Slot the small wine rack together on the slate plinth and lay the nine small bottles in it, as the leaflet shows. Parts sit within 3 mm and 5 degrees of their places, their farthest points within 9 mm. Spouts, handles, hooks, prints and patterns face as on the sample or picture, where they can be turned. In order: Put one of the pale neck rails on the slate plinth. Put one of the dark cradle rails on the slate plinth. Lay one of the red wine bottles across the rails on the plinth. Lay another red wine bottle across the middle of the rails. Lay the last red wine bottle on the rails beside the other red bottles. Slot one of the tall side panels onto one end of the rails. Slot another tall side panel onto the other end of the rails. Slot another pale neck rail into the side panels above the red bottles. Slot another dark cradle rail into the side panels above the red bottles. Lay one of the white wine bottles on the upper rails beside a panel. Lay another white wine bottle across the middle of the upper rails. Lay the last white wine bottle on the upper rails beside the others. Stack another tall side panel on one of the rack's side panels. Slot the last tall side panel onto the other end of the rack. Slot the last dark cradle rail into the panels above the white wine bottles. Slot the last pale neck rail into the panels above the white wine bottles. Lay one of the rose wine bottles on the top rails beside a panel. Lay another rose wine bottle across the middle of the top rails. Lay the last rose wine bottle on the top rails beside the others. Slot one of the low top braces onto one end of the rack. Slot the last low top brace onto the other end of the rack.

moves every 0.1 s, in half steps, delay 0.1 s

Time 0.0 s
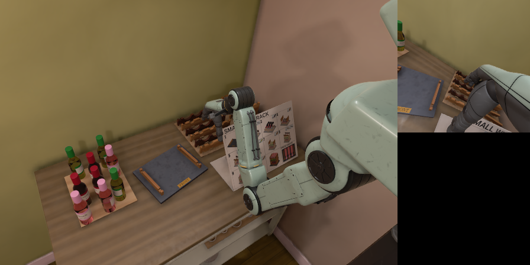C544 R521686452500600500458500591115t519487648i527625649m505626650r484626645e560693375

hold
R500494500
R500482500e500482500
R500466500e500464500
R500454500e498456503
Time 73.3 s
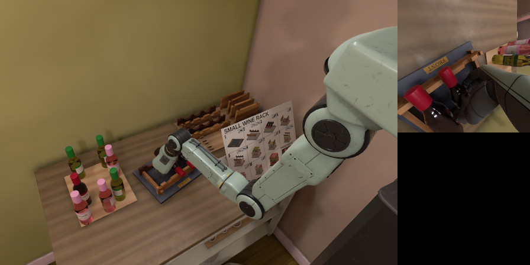C544 R475736445501569572441559445055t519519649i530593650m508594650r487550575e552681365

R501480481r500499502
R497470469498500499500t500503500i500496500m500497500
R491462463497500501500t500505500i500494500m500495500
R474454468491504503500i500494500m500495500
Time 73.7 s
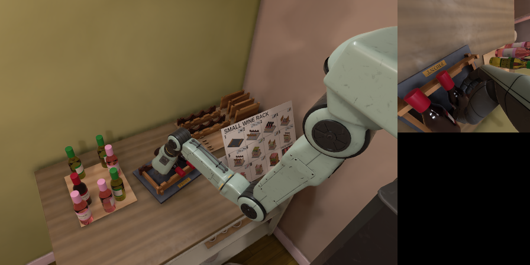C544 R475732441501570572441559444053t520520649i530592650m508592650r487548579e553682364

R449446475481510504500t500504500i500495500m500495500
R428440485475514505500t500501500i500498500m500499500
R415440490472514505500t500506499i500496499m500497499r500500499
R408440493474512506500t500501500i500499500m500499500r500500501
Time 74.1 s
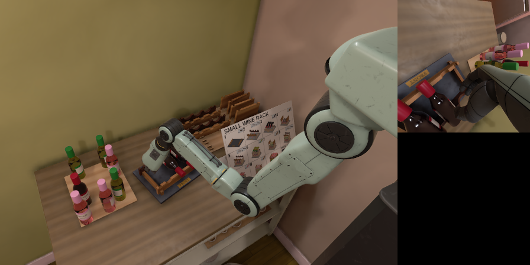C544 R465721435503578563436550442041t520525649i530585650m508586650r487548579e545679368

R411442492474512506500t500501500i500499500
R413444489474512506500i500501500r500500501
R411446485477510506500
R411452478477510506500
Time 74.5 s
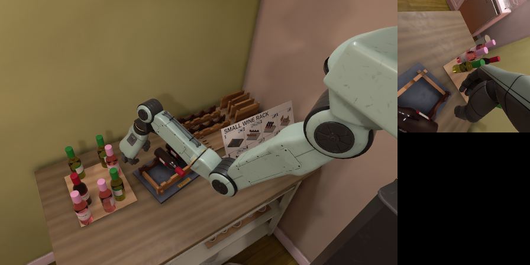C544 R445709432505589546428535440038t520527649i530584650m508585650r487548580e527669379

R410458468477510506500
R413464458479508505500
R416468450481506506500
R419472445481506506500
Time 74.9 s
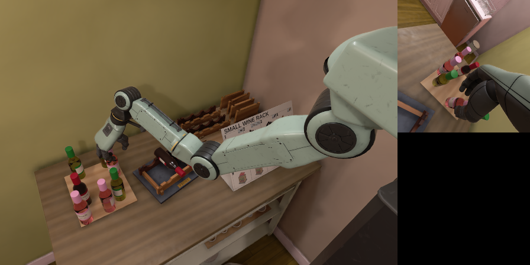C544 R425699424505595529423523440039t520527649i530584650m508585650r487548580e512658385

R420476443479508505500
R420480440479508505500
R421484439481506506500
R429492444481506506500
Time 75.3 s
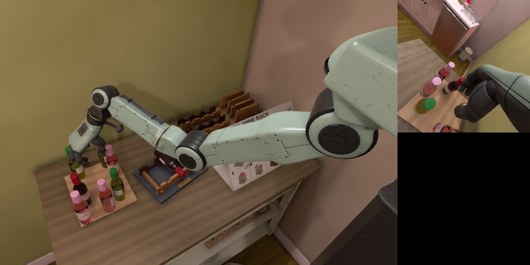C544 R406694411504599514419511442039t520527649i530584650m508585650r487548580e501647385

R441504452481508506500
R459514467487506505500
R481522485495504504500
R495520497498502503500
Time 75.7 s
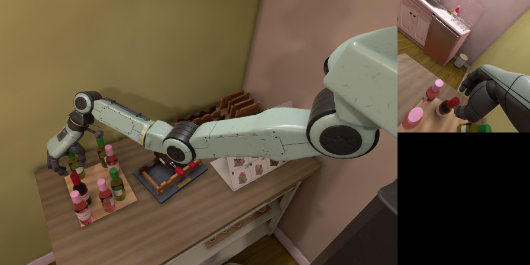C544 R393694399501600501416502445039t520527649i530584650m508585650r487548580e493639384

R500510500
hold
hold
hold
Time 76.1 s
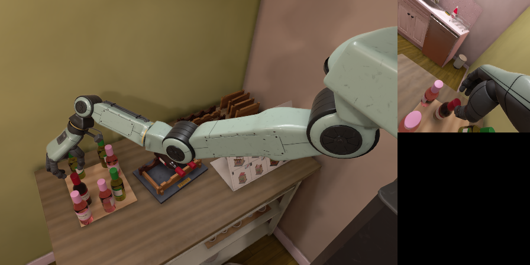C544 R392696399500600500416500446039t520527649i530584650m508585650r487548580e493639384

hold
R499502502
hold
hold
hold
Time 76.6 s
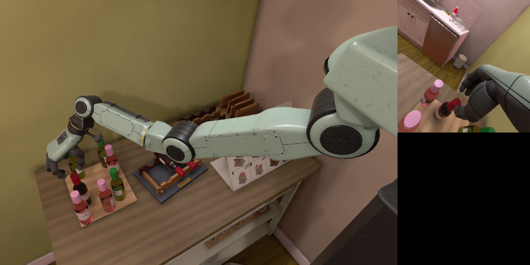C544 R392697399500600500416500446039t520527649i530584650m508585650r487548580e493639384

R502514501
R501528503
R501536503
R499536502
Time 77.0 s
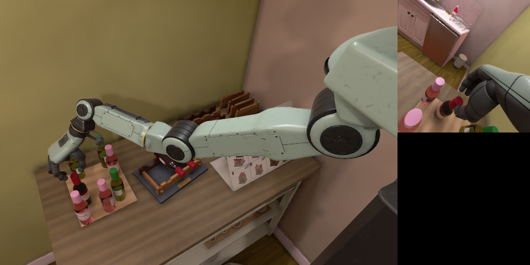C544 R392701399500600500416500446039t520527649i530584650m508585650r487548580e493638384

R500532500
R500522500
R501512498
hold
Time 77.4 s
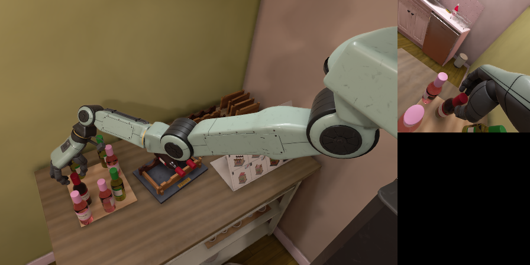C544 R392707399500600500416500446039t520527649i530584650m508585650r487548580e492637385

hold
Rt500502500i500499500m500498500
Rt500505500i500495500m500494500
Rt500509500i500492500m501491500
Rt500511500i500490500m501490500
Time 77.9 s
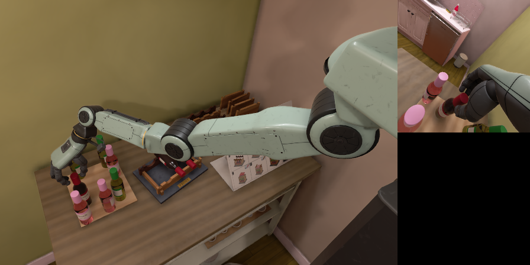C544 R392707399500600500416500446035t520529649i530583650m508583650r487548580e492637384

R502500501t500510500i500495500m500494500
Rt500497500i500495500m500499500
Rt501511496i499495498m499494497r500500498
Rt502523491i498489496m499488494r500500496
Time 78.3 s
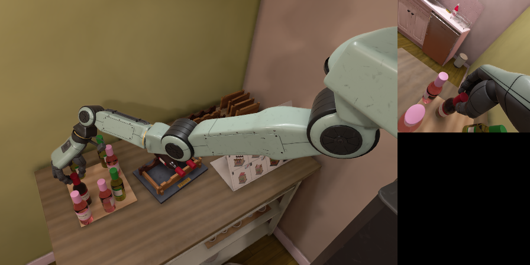C544 R392707400500600500416500446022t520535650i531576650m508576651r487548580e492637385

Rt503533488i498487495m499485493
Rt503532488i498485495r500500496
Rt503532488m499485494r500500497
Rr500500497
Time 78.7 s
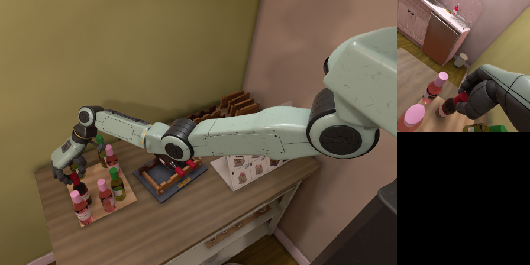C544 R392708399500600500416500446019t520537648i531575650m508574649r487548576e492637385

Ri498484494r500500497
hold
Rt503530488m500485493r500501497
R498498499
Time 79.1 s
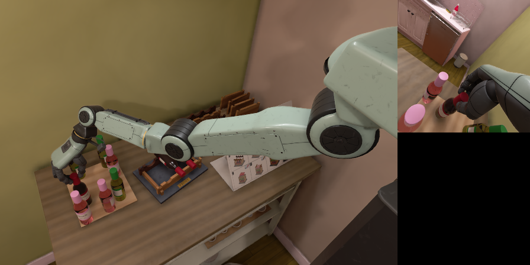C544 R392707399500600500416500446018t520537648i531575650m507574650r487548572e492637385

Rt503530489i497485495r500501497
hold
Rm500486494r500501498
hold
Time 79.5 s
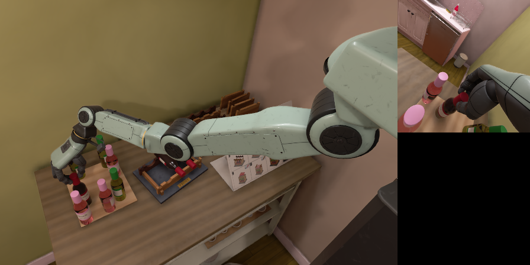C544 R392707399500600500416500446018t520537648i531575650m508574650r487550569e492637385

Rt503528490i497486495r499502499
R500498500500504500500
R500498500500508500500
R500498500500516500500
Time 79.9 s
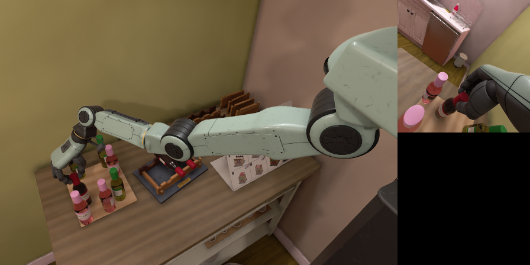C544 R392707399500600500415500447019t520537648i531575650m508574650r486551567e492637384

R500498500500524500500
R500498500500530500500
R500498500500534500500
R501498498502536501500
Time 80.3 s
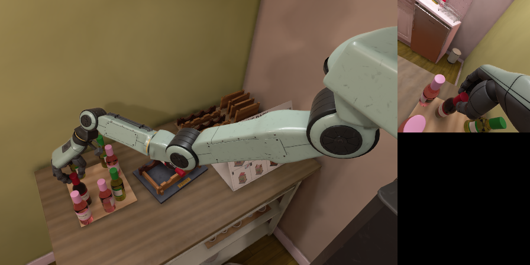C544 R392707400500600500407500463019t520537648i531575650m508574650r486552567e496645381

R500498500502534501500
R500498500500534500500
R500498500500536500500
R500498500500536500500
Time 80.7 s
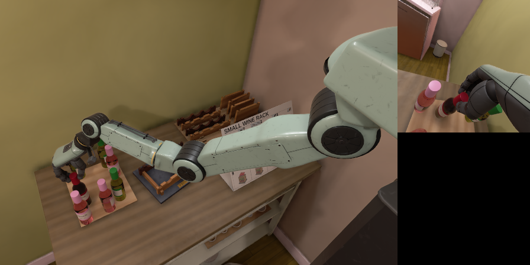C544 R392707400500600500401500489019t520537648i531575650m508574650r486552567e501652376

R502498501500534500500
R503498499502534501500
R501498498502534501500
R500498500501534498500
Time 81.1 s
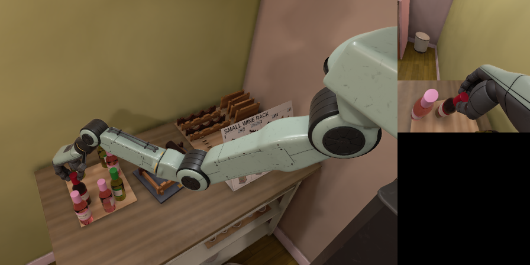C544 R392707400500600500401500517019t520537648i531575650m508574650r486552567e504656371

R500498500501536498500
R500498500500536500500
R500498500500534500500
R500498500500534500500
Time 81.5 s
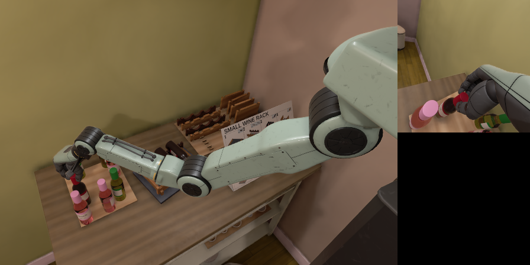C544 R392707400500600500410500543019t520537648i531575650m508574650r486552567e504657367

R502498501500534500500
R501498498501532498500t502527490m499487494
R501498498501526498500
R501498498500520500500
